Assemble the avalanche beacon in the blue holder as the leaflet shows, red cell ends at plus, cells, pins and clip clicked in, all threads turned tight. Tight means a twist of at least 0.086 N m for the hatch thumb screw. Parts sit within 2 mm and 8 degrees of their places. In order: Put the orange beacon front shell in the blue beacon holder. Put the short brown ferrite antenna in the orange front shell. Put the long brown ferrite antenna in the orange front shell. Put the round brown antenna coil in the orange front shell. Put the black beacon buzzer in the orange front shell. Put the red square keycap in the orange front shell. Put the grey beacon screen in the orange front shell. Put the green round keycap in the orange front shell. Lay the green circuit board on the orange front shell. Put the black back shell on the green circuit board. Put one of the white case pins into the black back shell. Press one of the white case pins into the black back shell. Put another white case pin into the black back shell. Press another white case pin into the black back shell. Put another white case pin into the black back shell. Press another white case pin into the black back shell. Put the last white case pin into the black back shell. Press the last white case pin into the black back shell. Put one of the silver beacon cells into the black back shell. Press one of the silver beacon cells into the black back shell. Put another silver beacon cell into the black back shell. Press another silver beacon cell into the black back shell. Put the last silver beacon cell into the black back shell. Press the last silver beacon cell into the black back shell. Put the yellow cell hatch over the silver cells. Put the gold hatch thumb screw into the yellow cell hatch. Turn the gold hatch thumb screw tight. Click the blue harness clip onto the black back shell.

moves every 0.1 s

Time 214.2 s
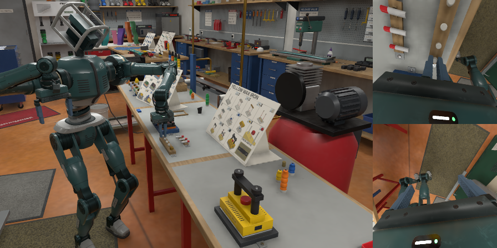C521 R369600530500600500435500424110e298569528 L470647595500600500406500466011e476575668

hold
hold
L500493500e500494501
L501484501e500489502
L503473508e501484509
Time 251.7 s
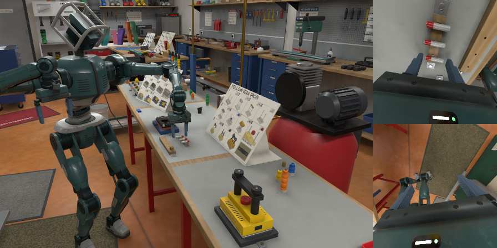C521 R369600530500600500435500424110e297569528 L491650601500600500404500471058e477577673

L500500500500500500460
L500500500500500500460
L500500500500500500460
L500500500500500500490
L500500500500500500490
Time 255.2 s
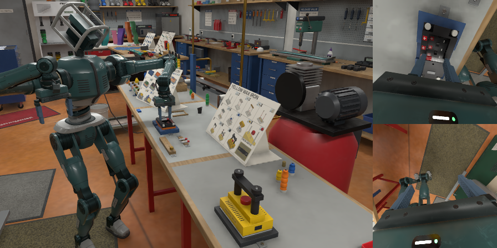C521 R369600530500600500435500424110e298569528 L470640640500600500406500467043e473572714

L500505500
L500504500
hold
hold
hold
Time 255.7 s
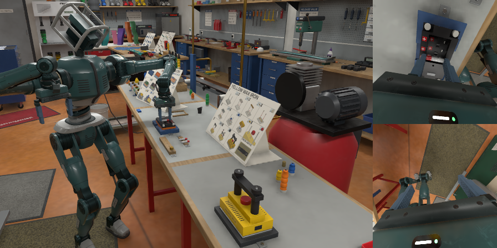C521 R369600530500600500435500424110e298569528 L470642640500600500406500467043e473573714

L500500500500500499510
L500500500500500499504
hold
hold
hold
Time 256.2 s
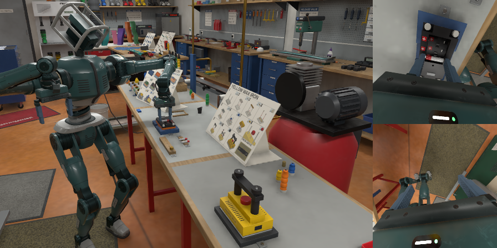C521 R369600530500600500435500424110e298569528 L470642640501600500406501467047e473572714

hold
L500497499
L501495498500500500473
L501496498
hold
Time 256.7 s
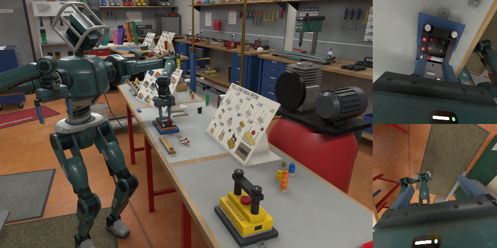C521 R369600530500600500435500424110e298569528 L470640639501600500406500467032e473572713

hold
hold
hold
hold
L500502500
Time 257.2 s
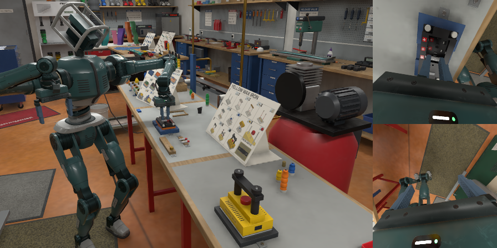C521 R369600530500600500435500424110e298569528 L470640639501600499406501467020e473572713

L500504500
L500505500
L500506500
L500506501
L500506501
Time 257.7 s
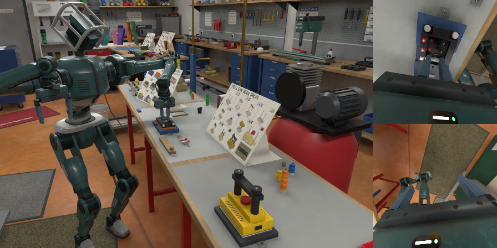C521 R369600530500600500435500424110e298569528 L470642639501600500406501467021e474573713

L500505500
L500504500
hold
hold
L500501500
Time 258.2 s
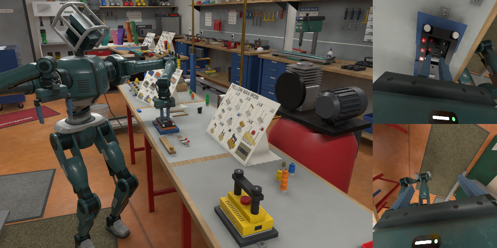C521 R369600530500600500435500424110e298569528 L470642639501600500406501467021e474573713

L500498500
L500492500
L502486497
L510488482e505490485
L520493465500500501538
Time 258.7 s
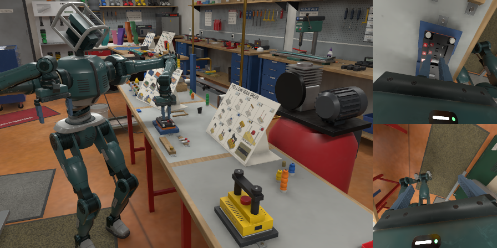C521 R369599530500600500435500424110e298569528 L473638634501600499406500467020e474571710

L526497454
L528500450
L529500449
L530501448500499499500
L528505450
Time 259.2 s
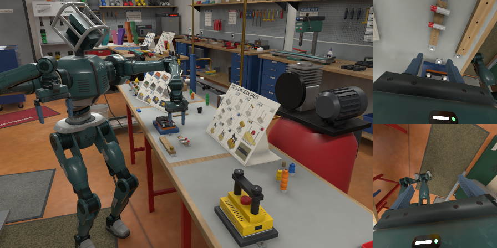C521 R369600530500600500435500424110e298569528 L489637606500600500406500466058e478571682

L526510455
L519516467
L511521482
L505517493
L502509498
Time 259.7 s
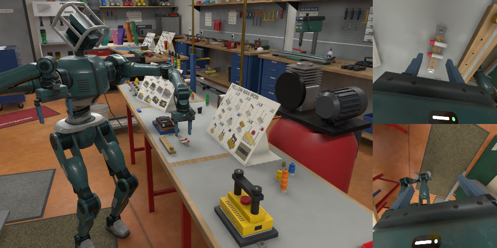C521 R369600530500600500435500424110e298569528 L496645593500600500406500466058e475577665

L501503500500500500500
L500501500
hold
hold
hold
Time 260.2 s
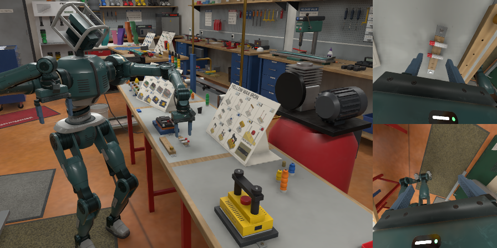C521 R369600530500600500435500424110e298569528 L496646593500600500406500466058e475577664

L500502500
L499504500
L499507500500501500500
L499509500
L499508500
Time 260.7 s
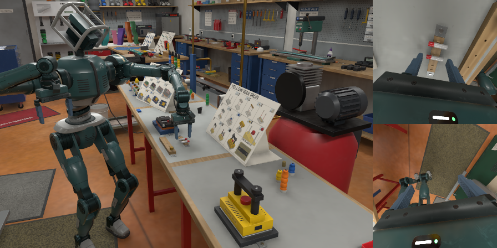C521 R369600530500600500435500424110e297569528 L495649593500600500406500467058e475579664

L500506500
hold
L500501500
L500500500500500500460
L500500500500500500460
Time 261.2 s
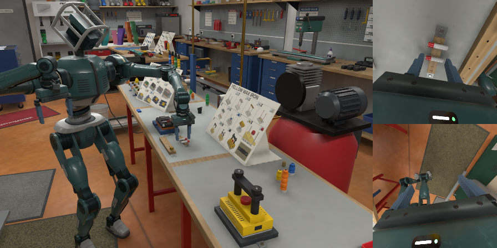C521 R369600530500600500435500424110e297569528 L495650593500600500406500467048e475579664

L500500500500500500460
L500500500500500500460
L500500500500500500490
L500500500500500500490
L500500500500500500490
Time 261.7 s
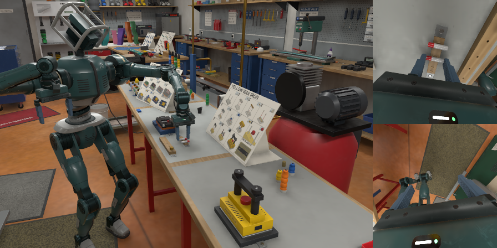C521 R369600530500600500435500424110e297569528 L495650593500600500406500467043e475579664

hold
hold
hold
hold
L500492500
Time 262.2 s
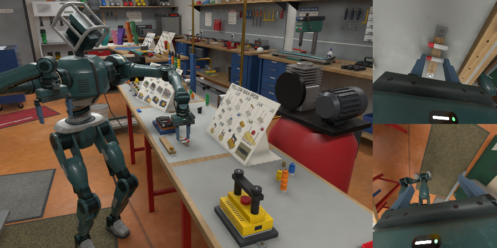C521 R369600530500600500435500424110e297569528 L495650593500600500406500467043e475579664

L499483501e500488502
L495472508
L490464517
L483468531
L476479542
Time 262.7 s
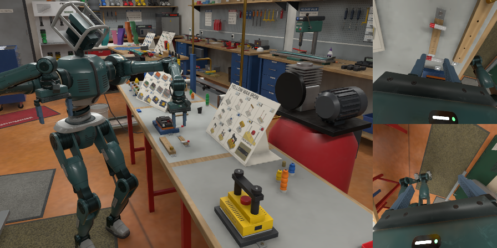C521 R369600530500600500435500424110e297569528 L489635603501600500406500467043e477570675

L472489549
L471496551
L471501550e496499548
L473504546e493499546
L479509536
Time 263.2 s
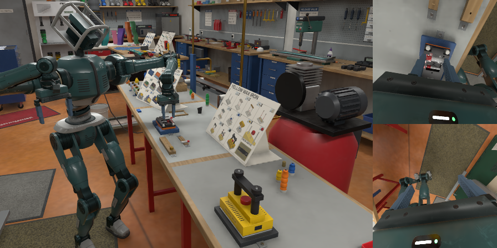C521 R369600530500600500435500424110e297569528 L474634630500600499406500467043e476568703

L485512525
L492510513
L498507504500499500500
hold
hold
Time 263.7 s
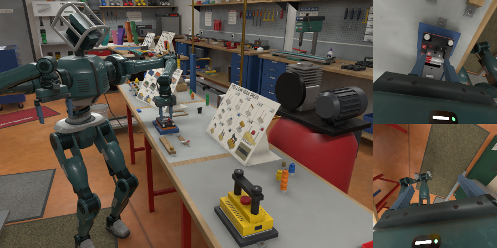C521 R369600530500600500435500424110e297569528 L472638635500600500406500466043e475570709

hold
hold
hold
hold
hold
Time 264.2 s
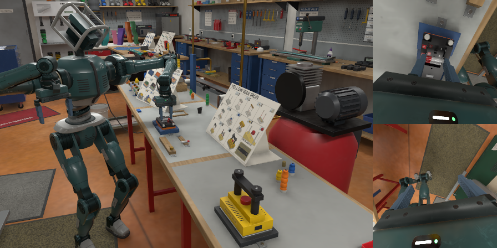C521 R369600530500600500435500424110e297569528 L472638635500600500406500466043e475570709

L500503500
L501506500499501500500
L501507501
L500506501
L499505500
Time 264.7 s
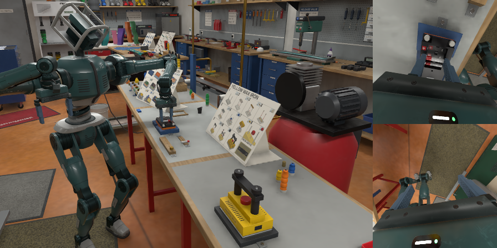C521 R369600530500600500435500424110e297569528 L472641635500600499406500467043e475571709

L500504500
L500502500
hold
hold
L500500500500500500510
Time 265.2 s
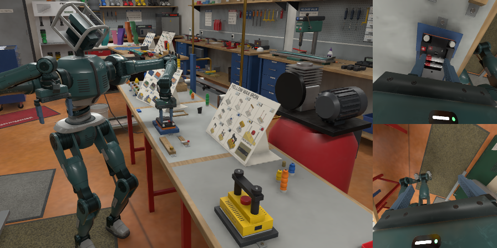C521 R369600530500600500435500424110e297569528 L472642635500600499406500467043e475572709

L500500500500500500504
hold
hold
hold
hold
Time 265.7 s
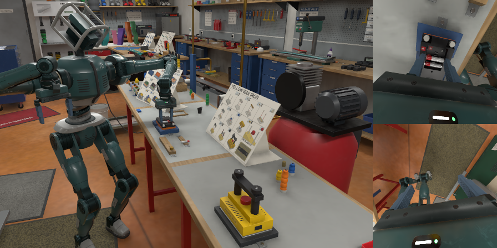C521 R369600530500600500435500424110e297569528 L472642635500600499406500467047e475572709

L500497500
L500495500500500500473
L500496500
hold
hold
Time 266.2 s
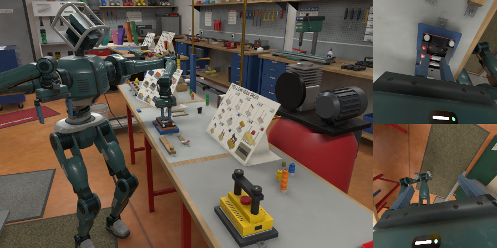C521 R369600530500600500435500424110e297569528 L472640635500600499406500467022e475571709

hold
hold
hold
L500502500
L500504500
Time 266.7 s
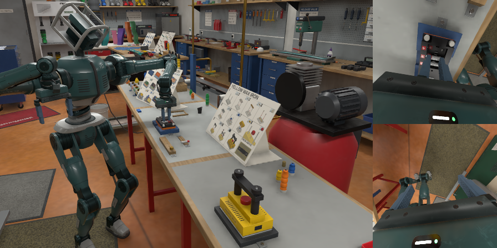C521 R369600530500600500435500424110e297569528 L472641635500600499406500467020e475571709

L500505500
L500506500
L500506500
L500506500
L500505500
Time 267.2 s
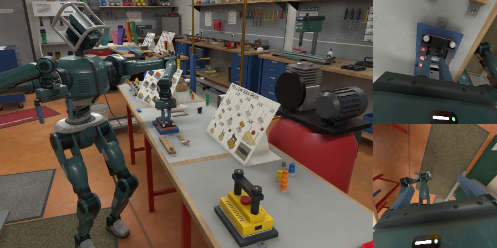C521 R369600530500600500435500424110e297569528 L472642635500600499406500467020e475572709

hold
hold
L500501500
L500498500
L500491500
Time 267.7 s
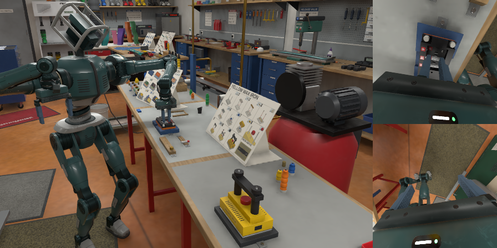C521 R369600530500600500435500424110e297569528 L472642635500600499406500467020e475572709

L502485496
L511487480
L521494462500499500538
L527499451501499500500e508494449
L529500447
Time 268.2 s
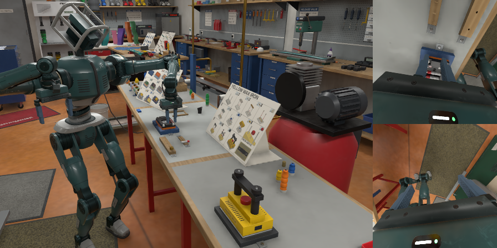C521 R369600530500600500435500424110e298569528 L481637617500600500406500466035e478570695

L530500446
L530501446
L530504446500500500500
L527509450
L519516464
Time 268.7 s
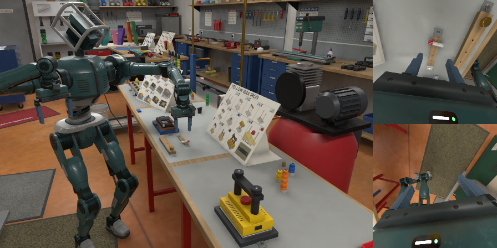C521 R369600530500600500435500424110e298569528 L496640589499600500406499466058e474574662

L512521480
L507517492
L503509498
L500504500
hold
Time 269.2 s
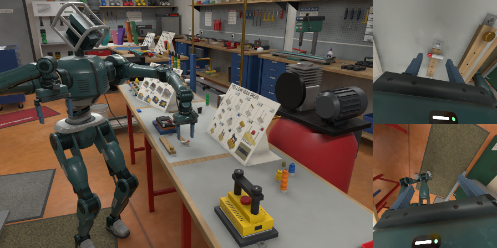C521 R369600530500600500435500424110e298569528 L498646586500600500406500466058e472579655

hold
hold
hold
L500501499
L500504499
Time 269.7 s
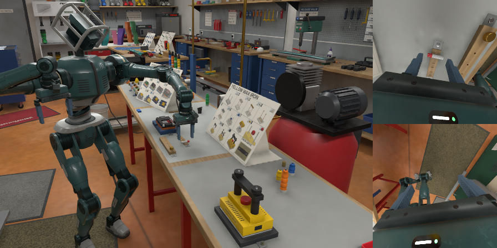C521 R369600530500600500435500424110e298569528 L498646585500600500406500466058e472579655

L499507499
L499509500
L500508500
L500505500
L500502500
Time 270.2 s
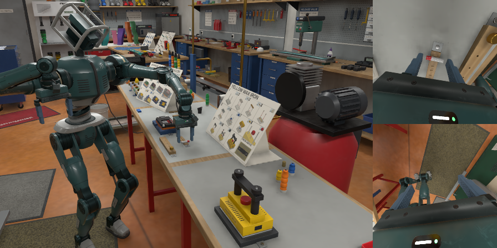C521 R369600530500600500435500424110e298569528 L498650585500600500406500466058e471581654

hold
L501500500500500500460
L500500500500500500460
L500500500500500500460
L500500500500500500460
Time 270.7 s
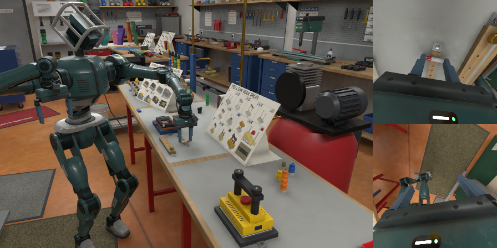C521 R369600530500600500435500424110e298569528 L498650585500600500406500466044e471581654

L500500500500500500490
L500500500500500500490
L500500500500500500490
hold
hold
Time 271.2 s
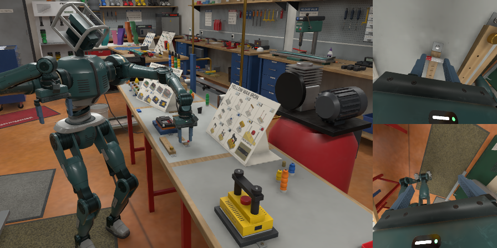C521 R369600530500600500435500424110e298569528 L498650585500600500406500466043e471581654

hold
hold
L500492500
L499483502
L495470509
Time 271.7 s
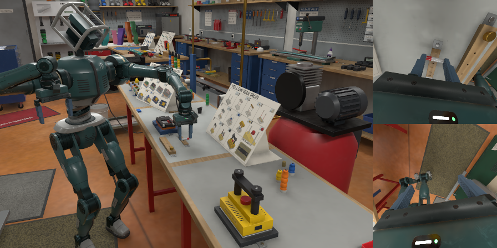C521 R369600530500600500435500424110e298569528 L498645586500600500406500466043e472579655

L489463519
L481467534
L474479546e511478554
L471490552e508486556
L470496553e504495555
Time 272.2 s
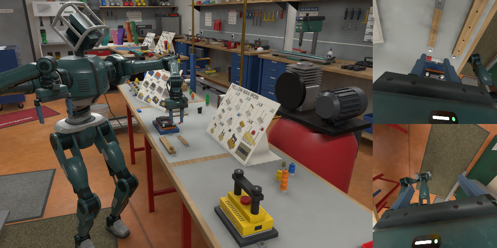C521 R369600530500600500435500424110e297569528 L486632608501600500406500466043e477568680

L470501553e500499553
L472505550e496500549
L478509538
L484512526
L492510513
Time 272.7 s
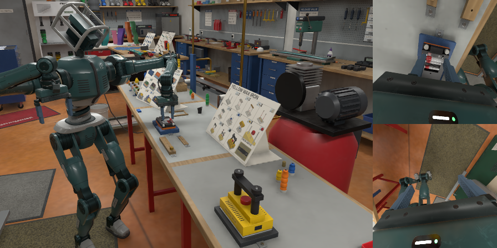C521 R369600530500600500435500424110e298569528 L474636629500600500406500466043e476569703

L498507504
hold
L500502500
hold
hold
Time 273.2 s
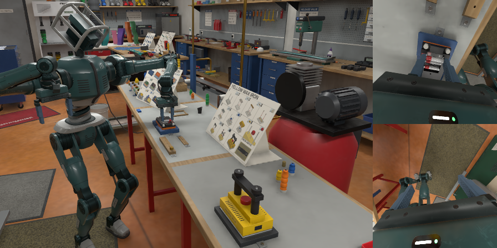C521 R369600530500600500435500424110e298569528 L474638629500600500406500466043e476570703

hold
hold
hold
L500502500499500500500
L500505500499499499500
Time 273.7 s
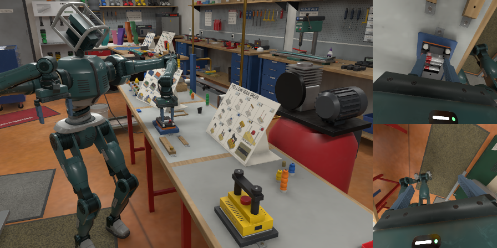C521 R369600530500600500435500424110e298569528 L474639629500600499406500466043e476570704

L500507500
L500506500
L500505500
L500503500
L500502500
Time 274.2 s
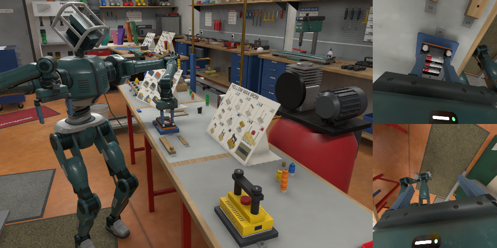C521 R369600530500600500435500424110e298569528 L474641629501600499406500465043e476571703

hold
hold
hold
L500499500500500500510
L500499500500500500504
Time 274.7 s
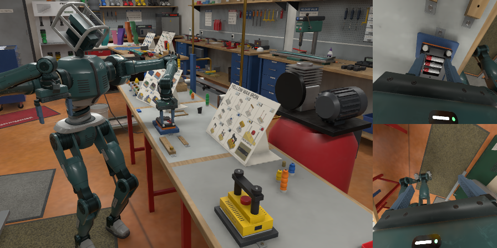C521 R369600530500600500435500424110e298569528 L474641629501600499406500465053e476571703

L500500500
hold
hold
hold
hold
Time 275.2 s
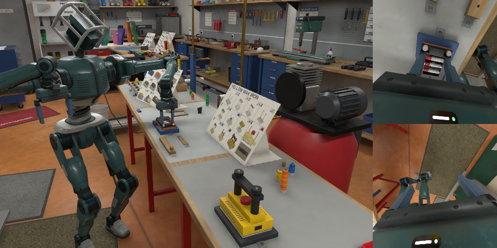C521 R369600530500600500435500424110e298569528 L474641629501600499406500465047e476571703

hold
L499497501
L499495503500500500473
hold
hold
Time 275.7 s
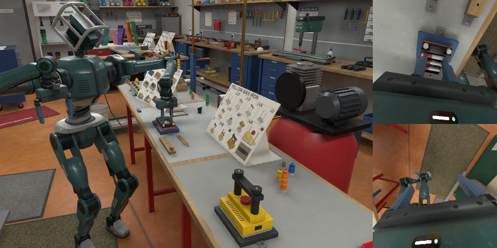C521 R369600530500600500435500424110e298569528 L473640630501600499406500465031e476571704

hold
hold
hold
hold
L500501500
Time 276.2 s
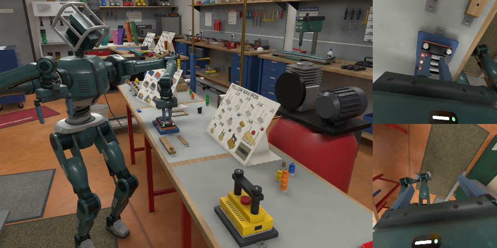C521 R369600530500600500435500424110e298569528 L473640630501600499406500465020e476571704

L500503500
L500505500
L500506500
L500506500
L500506500
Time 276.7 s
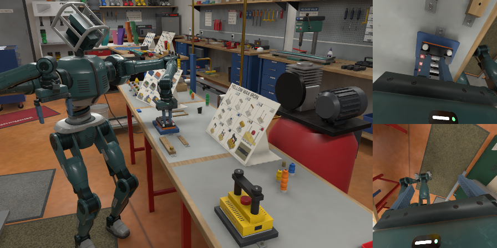C521 R369600530500600500435500424110e298569528 L473642630501600499406500465021e476571704

L500505500
hold
hold
L500501500
L500498500
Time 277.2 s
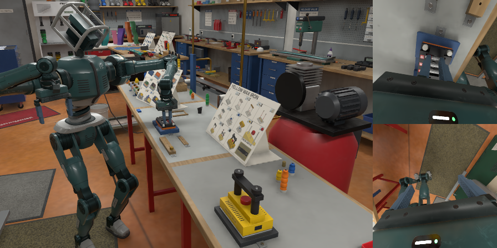C521 R369600530500600500435500424110e298569528 L473642630501600499406500465020e476572704

L500492500
L499483500
L495471501499501500500
L490461501500502500500
L479459502500504500500e497482503
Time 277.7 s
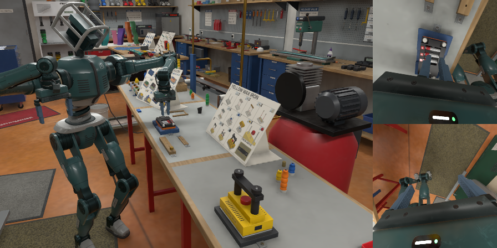C521 R369600530500600500435500424110e298569528 L470628630501600499405500468020e475568706

L467463503500507500500
L461474504500509500500
L459485504501509501500
L468493503501506501500
L481498502500504500500
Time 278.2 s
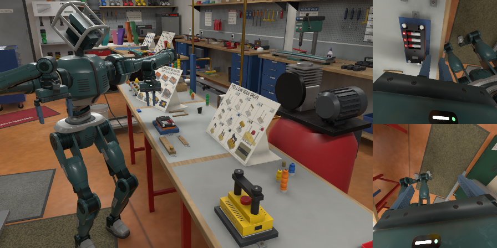C521 R369600530500600500435500424110e297569528 L451617633501600499402501481020e474561705

L491500501
L497500500
hold
hold
hold
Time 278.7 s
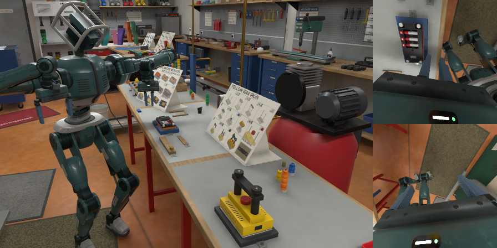C521 R369600530500600500435500424110e297569528 L449617633501600499402500482020e475561704

B498501500
B495504501
B490507502
B485510503
B481513504
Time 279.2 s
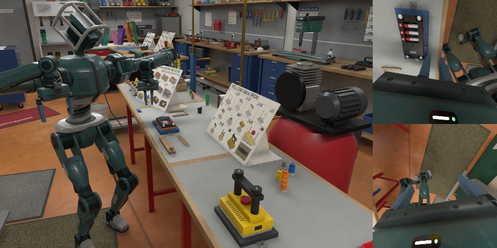C521 R369600536500600500436500423110e297569532 L448618639500600499402500481020e473561710

B478515505
B474518506
B470520507
B467522507
B463524508
